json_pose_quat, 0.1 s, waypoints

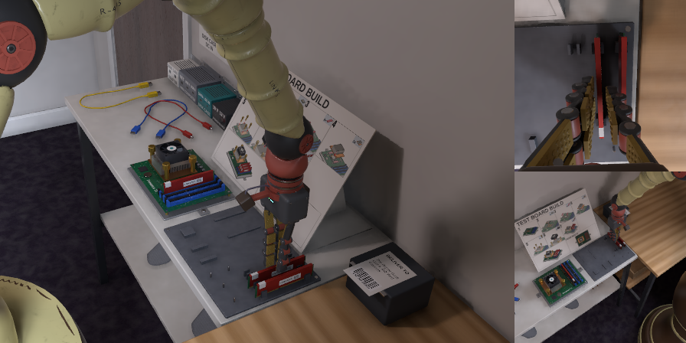R 615 108 49, 0 0 -100, -9 -100 0, 13. Camera 42 -562 830, 51 67 -55, 81 -58 4
{"arm": {"position": [0.615, 0.108, 0.049], "rotation": [0.001, 0.999, -0.043, -0.001], "gripper": 0.013}}

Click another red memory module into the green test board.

{"arm": {"position": [0.615, 0.109, 0.041], "rotation": [-0.002, 0.999, -0.043, 0.000], "gripper": 0.000}}
